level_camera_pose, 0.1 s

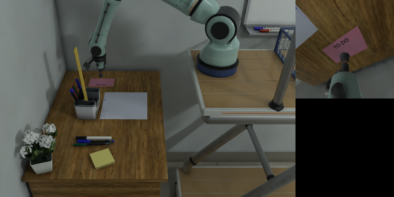R -234 827 1337, 0 100 0, -94 0 34, 40. Camera 868, 0 59 81, 100 -1 0
R442707584500600500406500534040

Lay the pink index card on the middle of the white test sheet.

R442712584500600500406500534000
